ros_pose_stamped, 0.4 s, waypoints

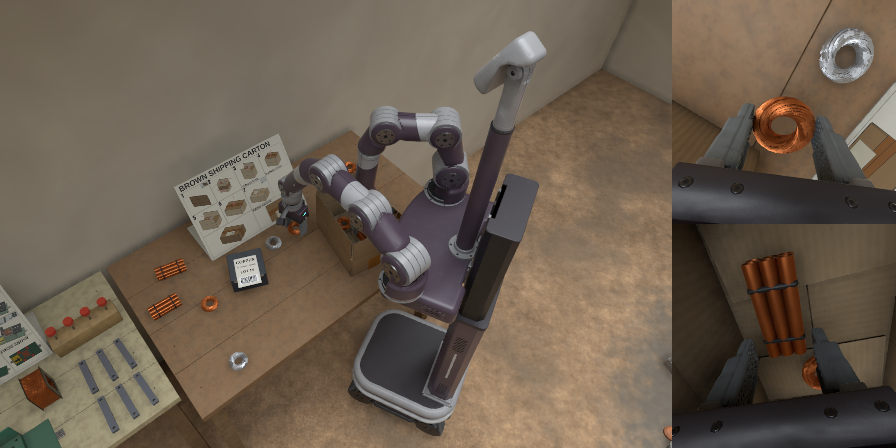R 307 -112 60, 2 -10 -100, 61 79 -6, 54. L 517 5 75, -1 0 -100, 99 -15 -1, 58. Base. Camera -106 933 1494, 28 -55 -78, -90 -44 -1
right_pose: {position: {x: 0.3070, y: -0.1123, z: 0.0598}, orientation: {x: 0.323, y: 0.945, z: -0.042, w: 0.025}}
right_gripper: {position: 0.0543}
left_pose: {position: {x: 0.5167, y: 0.0049, z: 0.0750}, orientation: {x: -0.757, y: -0.653, z: 0.002, w: 0.003}}
left_gripper: {position: 0.0584}
base: {forward: 0.0000, left: 0.0000, turn_left: 0.000}

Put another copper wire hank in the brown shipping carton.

right_pose: {position: {x: 0.3145, y: -0.1014, z: 0.1623}, orientation: {x: 0.322, y: 0.945, z: -0.044, w: 0.024}}
right_gripper: {position: 0.0540}
left_pose: {position: {x: 0.5165, y: 0.0058, z: 0.0772}, orientation: {x: -0.757, y: -0.653, z: 0.003, w: 0.003}}
left_gripper: {position: 0.0498}
base: {forward: 0.0002, left: -0.0003, turn_left: 0.001}
